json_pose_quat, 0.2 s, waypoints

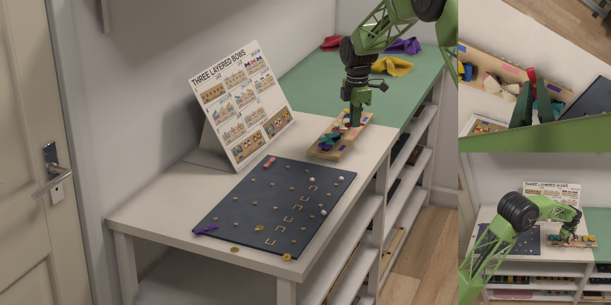R 919 -315 70, 0 0 -100, -92 40 0, 10. Base. Camera -325 1056 910, 72 -52 -45, -60 -80 -3
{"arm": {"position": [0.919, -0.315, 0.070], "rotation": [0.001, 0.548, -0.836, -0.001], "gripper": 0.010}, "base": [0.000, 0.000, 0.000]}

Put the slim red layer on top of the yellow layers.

{"arm": {"position": [0.941, -0.340, 0.075], "rotation": [-0.001, 0.612, -0.791, 0.004], "gripper": 0.000}, "base": [0.000, -0.001, 0.000]}
